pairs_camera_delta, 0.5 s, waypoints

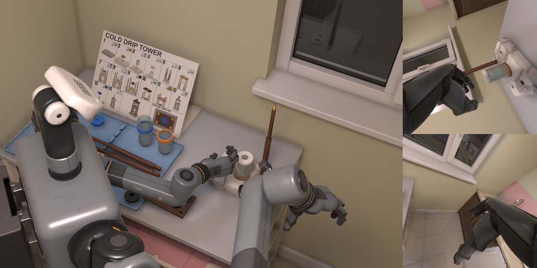R 251 194 1262, -3 69 72, 92 -27 30, 96, tips 17 -13 122, 29 106 123, 6 107 125, -18 107 121. L 67 74 1793, 8 -45 89, -100 -1 8, 27, tips 17 -25 123, 25 -69 125, 6 -69 125, -15 -68 121. Base. Camera 2315, 3 -69 -72

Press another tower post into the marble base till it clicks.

R: position x=+0 y=+0 z=+0 rotation rx=+0.0 ry=+0.1 rz=+0.0 | L: position x=-159 y=+26 z=-13 rotation rx=-23.3 ry=-13.8 rz=-19.2 grip=+1 thumb thumb_x=+0 thumb_y=+0 thumb_z=+0 index index_x=+0 index_y=+0 index_z=+0 ring ring_x=+0 ring_y=+0 ring_z=+0 | base forward=+0 left=+0 turn_left=+0.0
